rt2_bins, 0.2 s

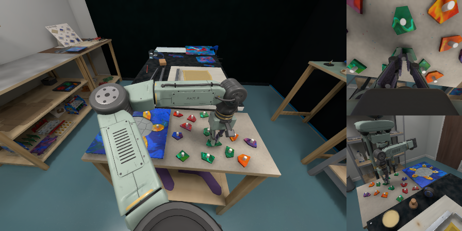R 601 -149 38, 0 0 -100, 18 -98 0, 9. Base. Camera 239 7 495, 74 6 -67, 9 -100 0

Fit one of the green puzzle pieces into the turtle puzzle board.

0 130 142 145 128 128 115 240 128 128 128
